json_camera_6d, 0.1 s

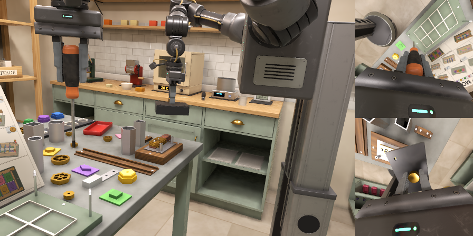R -23 -72 1079, -7 97 24, -15 -25 96, 27. L -204 -81 513, -7 97 24, -98 -2 -18, 29. Base. Camera 388, 7 -97 -24
{"right": {"position": [-0.023, -0.072, 1.079], "rotation": [-0.986, -0.036, -0.162, -0.149, -0.247, 0.958], "gripper": 0.027}, "left": {"position": [-0.204, -0.081, 0.513], "rotation": [0.174, 0.247, -0.953, -0.982, -0.023, -0.185], "gripper": 0.029}, "base": [0.000, 0.000, 0.000]}

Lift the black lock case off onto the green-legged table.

{"right": {"position": [-0.013, -0.079, 1.106], "rotation": [-0.989, -0.095, 0.110, 0.129, -0.226, 0.966], "gripper": 0.000}, "left": {"position": [-0.203, -0.081, 0.513], "rotation": [0.174, 0.246, -0.954, -0.982, -0.024, -0.185], "gripper": 0.000}, "base": [0.000, 0.000, 0.000]}
